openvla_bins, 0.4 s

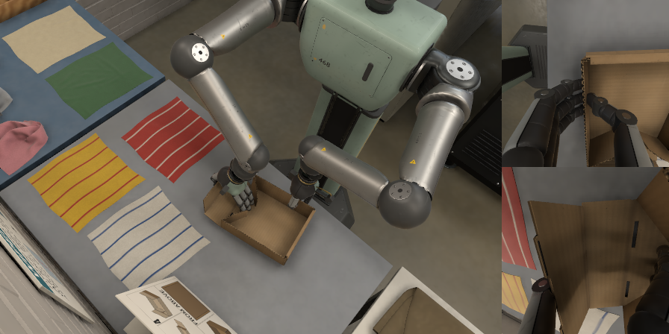R -91 72 1302, -33 33 88, 78 62 7, 96, tips 0 -11 144, 23 100 130, 0 102 129, -23 102 129. L 146 111 1291, -11 54 83, -61 63 -49, 0, tips 0 9 144, 23 -8 146, 0 -6 146, -23 -4 144. Base. Camera 1202, 8 -50 -86

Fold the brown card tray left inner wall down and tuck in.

128 128 128 128 128 128 187 128 128 128 128 128 128 128 128 128 128 128 128 125 131 127 128 128 128 0 128 125 125 128 130 127 128 129 127 128 130 127 128 128 128
